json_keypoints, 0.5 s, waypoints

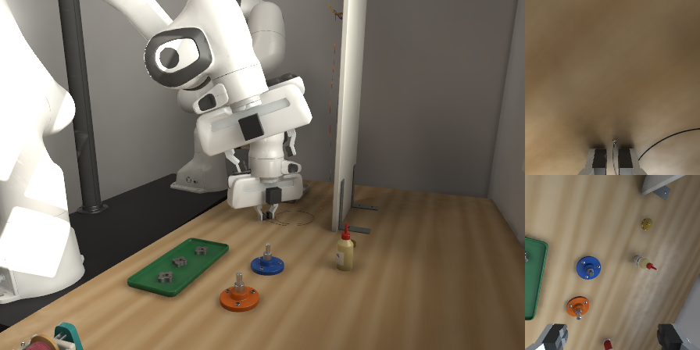R 478 -225 991, 31 10 -95, 91 25 33, 80. L 402 5 792, 0 0 -100, 69 72 0, 10. Camera 688 -840 1118, -32 92 -24, 94 33 0
{"right": {"points": [440.4, -237.6, 1104.8, 432.1, -237.7, 975.1, 523.4, -213.0, 1007.7]}, "left": {"points": [401.6, 4.8, 912.3, 412.2, 15.6, 792.3, 391.4, -6.0, 792.3]}}

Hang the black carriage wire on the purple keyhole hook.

{"right": {"points": [440.4, -237.5, 1104.8, 432.1, -237.7, 975.1, 523.3, -212.9, 1007.7]}, "left": {"points": [402.0, 5.2, 913.4, 409.2, 12.4, 793.4, 395.4, -2.0, 793.4]}}
